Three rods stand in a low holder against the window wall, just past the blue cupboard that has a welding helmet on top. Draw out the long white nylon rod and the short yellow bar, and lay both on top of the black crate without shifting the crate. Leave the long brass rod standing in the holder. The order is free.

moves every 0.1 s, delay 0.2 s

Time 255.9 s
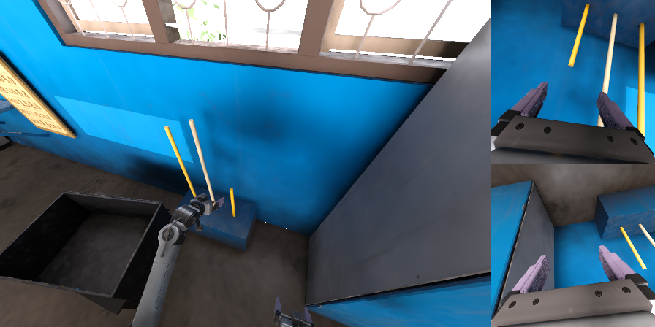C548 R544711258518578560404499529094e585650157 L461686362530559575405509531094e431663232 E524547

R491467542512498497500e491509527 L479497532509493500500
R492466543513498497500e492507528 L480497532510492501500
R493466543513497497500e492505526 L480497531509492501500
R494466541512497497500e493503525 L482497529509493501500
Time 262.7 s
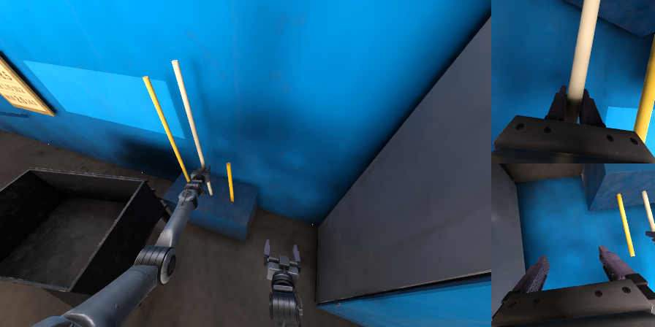C548 R537678300518545587402500520094e577656184 L444691417508532595400500509026e434646279 E524547

L499469502
L500460502
L500454501
L500451501
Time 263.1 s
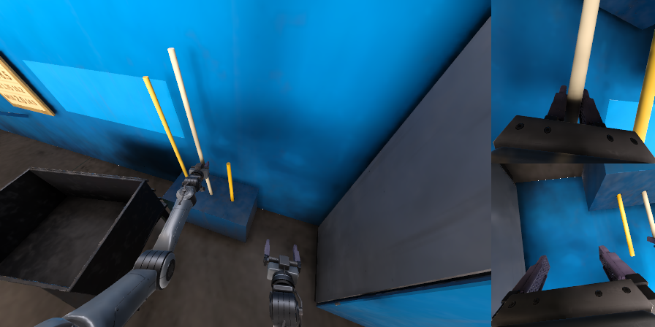C548 R537678300518545587402500520094e577656184 L444680417508533594400500509026e434648276 E524547

L500452501
L500452501
L500452502
L500452502
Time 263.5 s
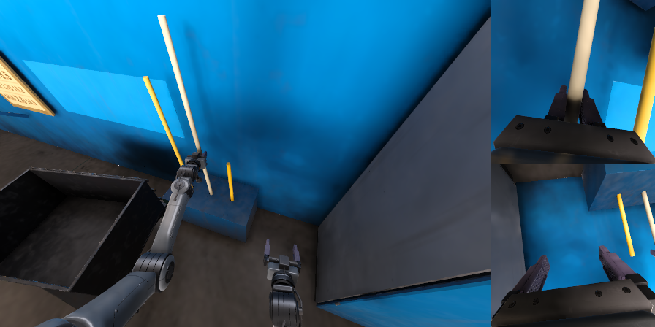C548 R537678300518545587402500520094e577656184 L444660417508533594400500509026e433649275 E524547

L500451501
L499452501
L499452501
L500452501
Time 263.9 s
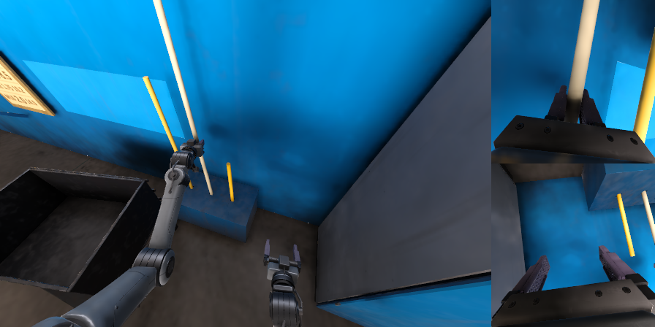C548 R537678300518545587402500520094e577656184 L444639417508533594400500509026e433647278 E524547

L501453502
L500458502
L500464501
L500470500
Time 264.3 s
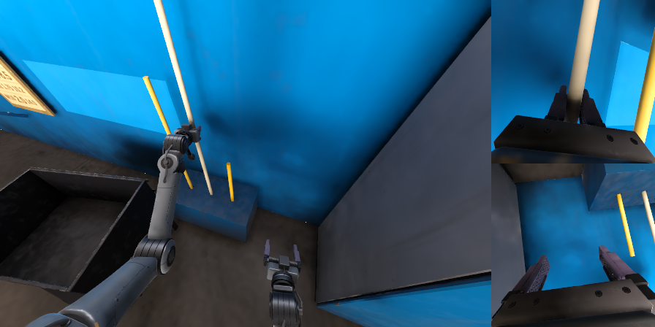C548 R537678300518545587402500520094e577656184 L444619417508533594400500509026e434642284 E524547

L500478500
L500487501
L500495501
hold
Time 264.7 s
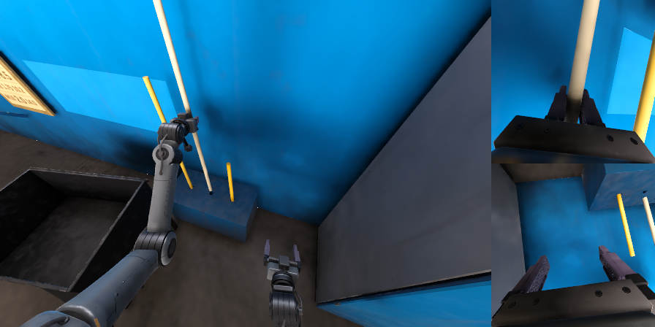C548 R537678300518545587402500520094e577656184 L444607417508532594400500509026e434638288 E524547

hold
L504499497500501503500
L509499494500502505500
L513499490500503508500
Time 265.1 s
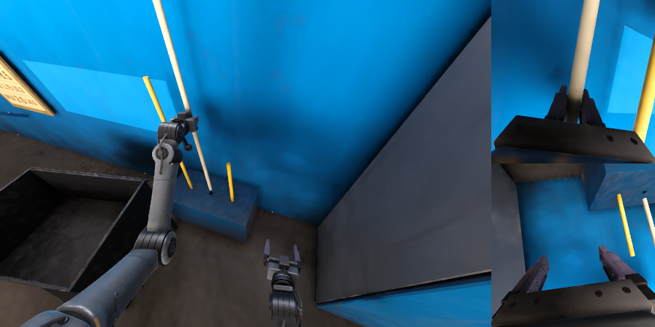C548 R537678300518545587402500520094e577656184 L445607417508532595400499509026e434638289 E524547

L516500487499504510500
L518501485499506513500
L519501483500507515500
L518503483501506516500
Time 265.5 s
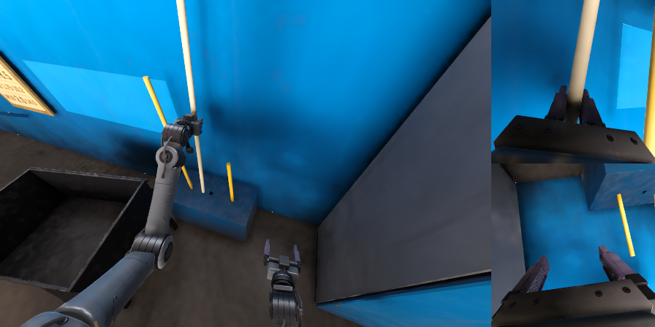C548 R537678300518545587402500520094e577656184 L451608412509534594402485514026e432640287 E524547

L516504483500506515500
L514505484500506515500
L512506485501506516500
L509509485501506516500
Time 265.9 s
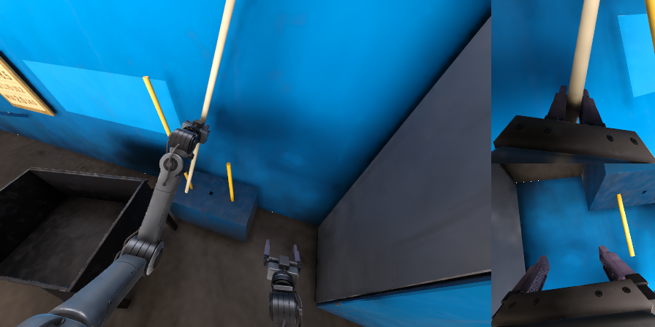C548 R537678300518545587402500520094e577656184 L458609403509536593411461523026e424641285 E524547

L506509485500506516500
L503511486500506515500
L501511487501506515500
L498513488501506516500
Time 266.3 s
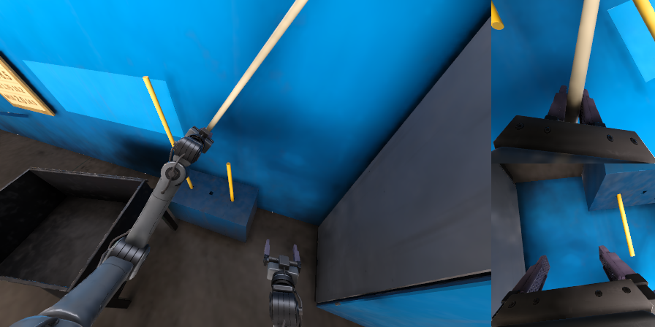C548 R537678300518545587402500520094e577656184 L462614396508536593427439530026e414641283 E524547

L494514489501505516500e476497492
L491516490501505515500
L489517490501505515500
L486518491501504516500
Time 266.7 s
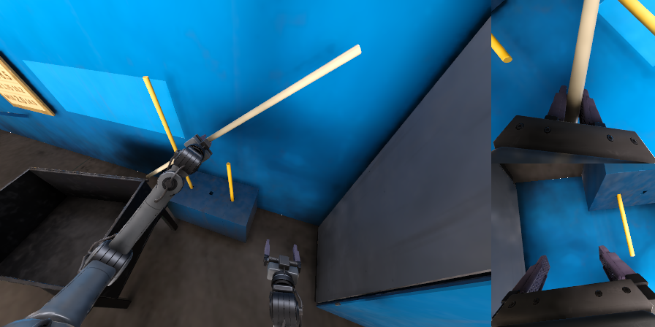C548 R537678300518545587402500520094e577656184 L460620391507535593448421534026e403639279 E524547

L483520491502504516500
L479522493502504516500
L476523493502504516500
L473524494502504516500
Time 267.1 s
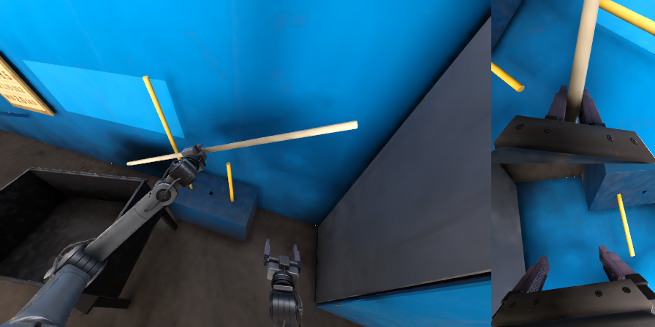C548 R537678300518545587402500520094e577656184 L454629387506533594472410533026e389634275 E524547

L472525495503504515500
L472523497503503514500
L475520498502502512500
L480515499501501508500
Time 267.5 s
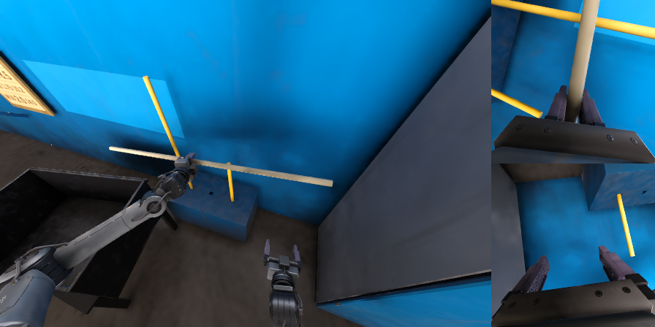C548 R537678300518545587402500520094e577656184 L442640384506529595498404529026e375625270 E524547

L486510499501500505500
L492506500
L498501500500500501500
L500499501500501500500
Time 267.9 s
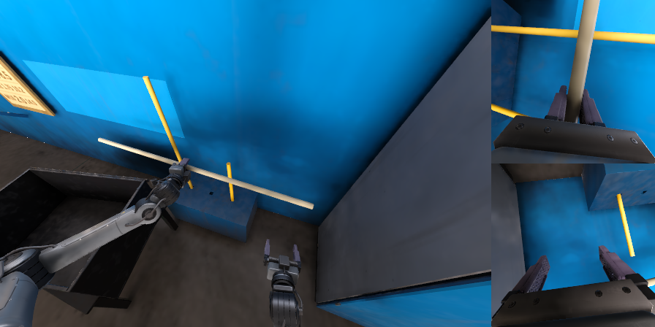C548 R537678300518545587402500520094e577656184 L434647384504527596510404527026e369620268 E524547

hold
hold
hold
L501499500
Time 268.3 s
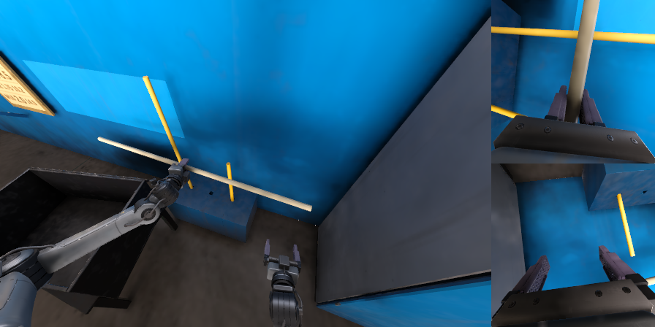C548 R537678300518545587402500520094e577656184 L433647384505527596511404527026e369619268 E524547

B500502503
B499510513
R498500501 B498521527
B498531541
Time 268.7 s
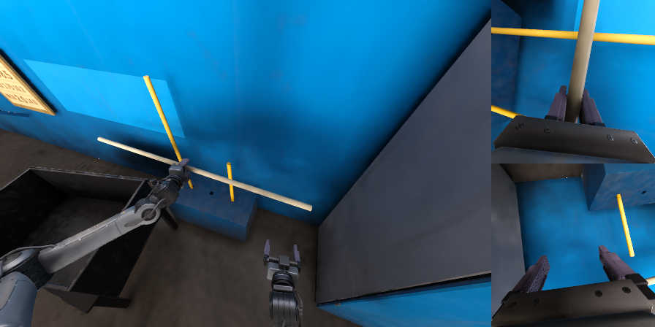C548 R537678300518545587402500520094e577656184 L434647384505527596511404527026e369619268 E524547

B497540552
B495548562
B494552568
B494554571
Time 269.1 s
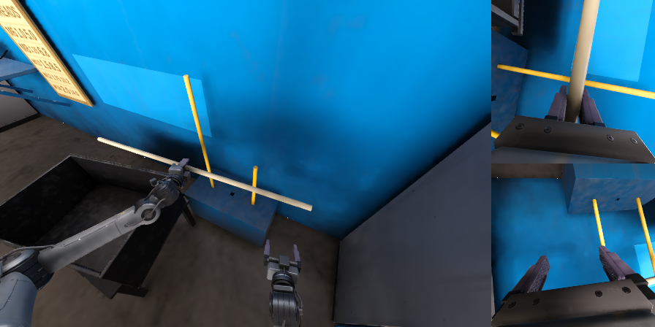C548 R537678300518545587402500520094e579656181 L434647384505527596511404527026e373619269 E524547

B494555572
B494553570
B494549565
B495543557
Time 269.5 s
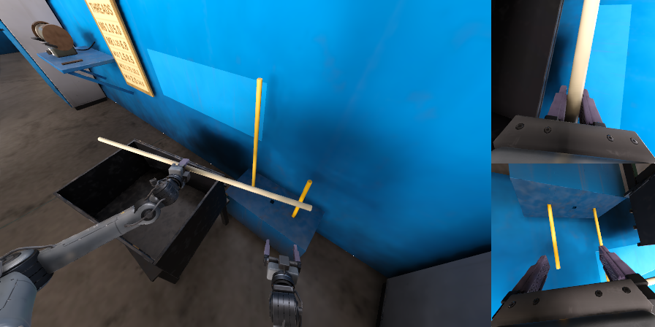C548 R537678300518545587402500521094e579656181 L434647384505527596511404527026e374619269 E524547

B497535546
L504500498500500500500 B498526534
B499516521
B499506508
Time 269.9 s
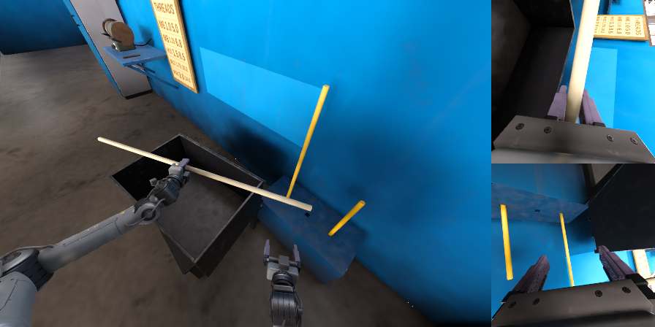C548 R536678300518545587402500521094e578656182 L433647384505527596511404527026e372619269 E524547

hold
hold
hold
hold
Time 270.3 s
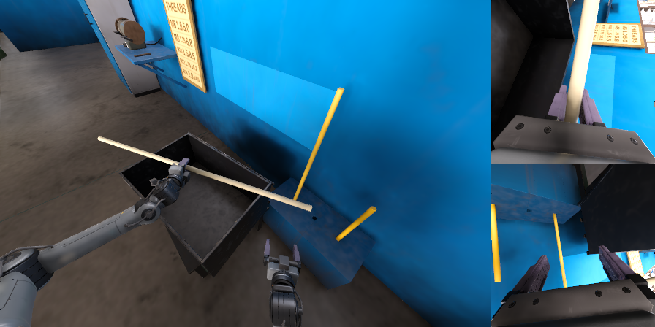C548 R537678300518545587402500521094e576656185 L434647384505527596511404526026e369619268 E524547

L496498503
R499500501 L493501508498498500500
L488505515496495501500
L484506523495492501500
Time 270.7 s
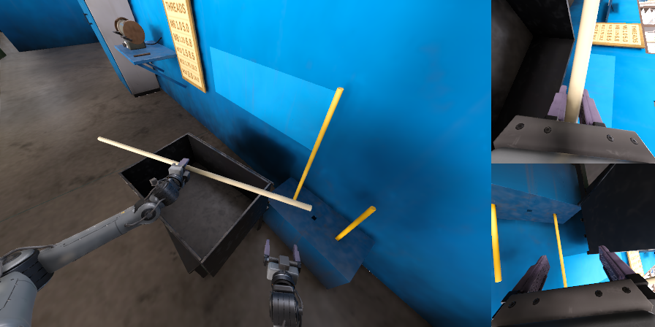C548 R537678300518545587402500520094e577656184 L433647385505528596511404527026e369619268 E524547

L481507528493491501500
L480510533492489501500
L481513535491488501500
L488515535490488501500
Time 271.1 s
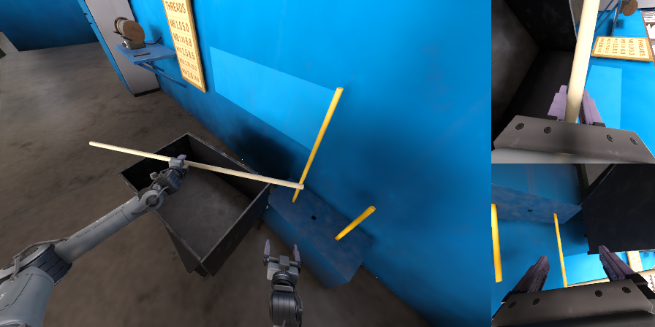C548 R537678300518545587402500521094e577656184 L426651395492536593509407537026e374623272 E524547

L494516533490488501500
L499518528492490501500
L502521523493492500500
L503524516494494500500
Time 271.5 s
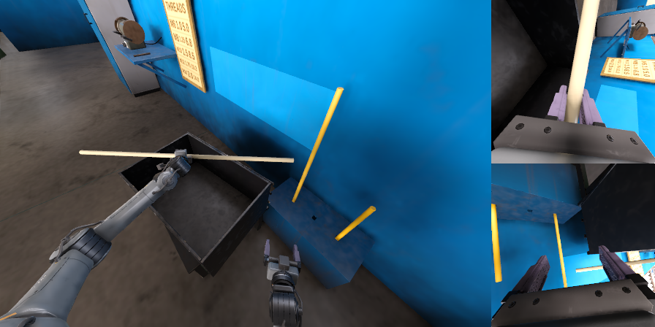C548 R537678300518545587402500521094e577656184 L421658411472548583502414551026e391628284 E524547

L503523511496496500500
L502522506
L500521501500500500500
L500518499
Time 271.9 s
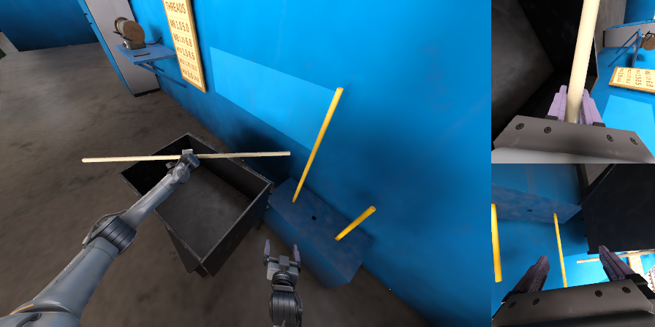C548 R537678300518545587402500521094e577656184 L422668417465554576498418557026e405628292 E524547

L499514500
L500509501
L501506501
L501507499
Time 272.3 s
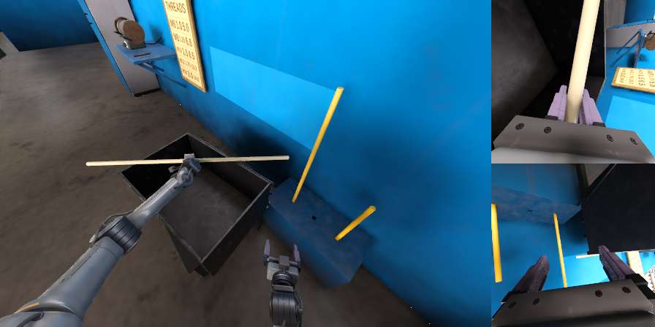C548 R537678300518545587402500520094e577656184 L422676418465553577499418557026e409629293 E524547

hold
hold
L501508498499501499526
hold
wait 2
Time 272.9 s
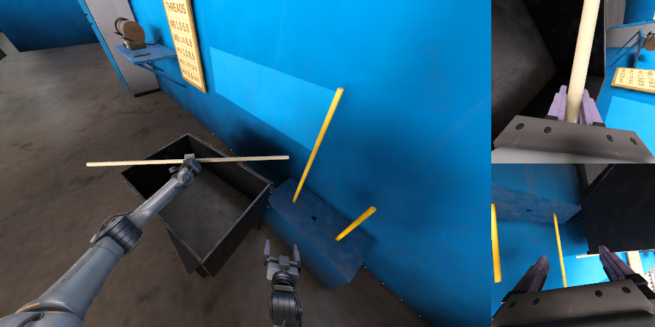C548 R537678300518545587402500520094e577656184 L422676418465553577498417556026e409629292 E524547

L501502499500500500500
hold
L501497497500500500540
L503491490500500500540
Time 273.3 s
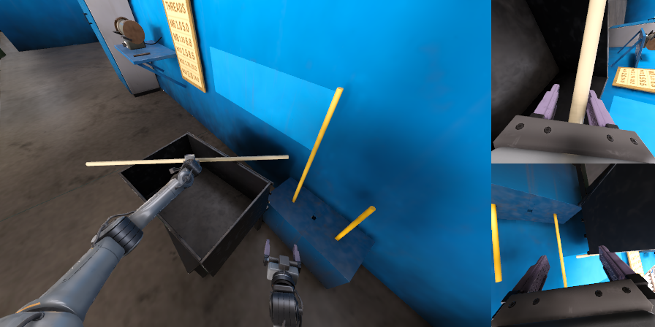C548 R537678300518545587402500520094e577656184 L422677417465554577498418557052e410629293 E524547

L509484480500500498528
L518477469501499495500
L524473463502499492500
L528474461502500489500
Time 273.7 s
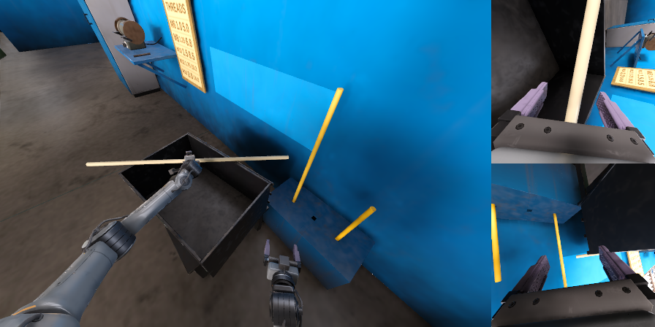C548 R537678300518545587402500520094e577656184 L425672411466554577496418557094e405630289 E524547

L529478464502500487500
L529483467502499485500
L530488469502499484500
L530491470502499483500
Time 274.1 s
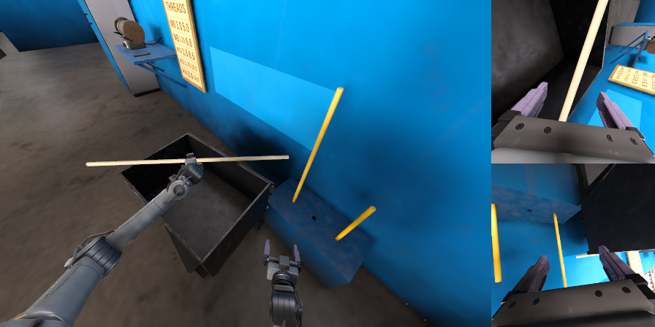C548 R537678300518545587402500520094e577656184 L437661394476557578481418554094e396635280 E524547

L529491470502499483500
L529492469502499483500
L529493468501499483500
L529495468501499483500
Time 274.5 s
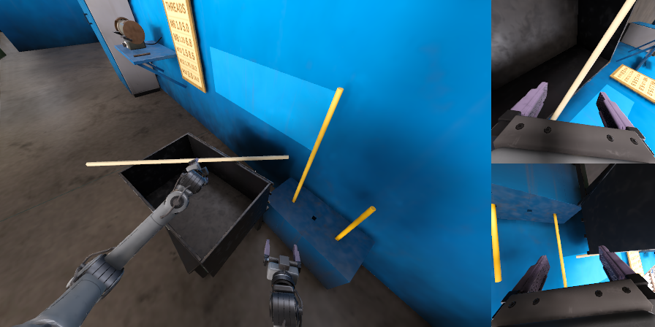C548 R537678300518545587402500520094e577656184 L450657380490560579460424552094e398643271 E524547

L529496469501499484500
L529497468500499484500
L528498467500499483500
L528499467500499483500e509513474
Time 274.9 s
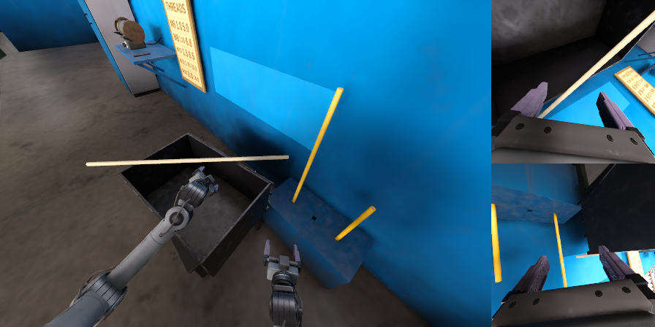C548 R537678300518545587402500520094e577656184 L462654366504560580441437550094e401651261 E524547

L529501467500499483500
L529502466499499483500
L528503466499499483500
L527504466499499484500
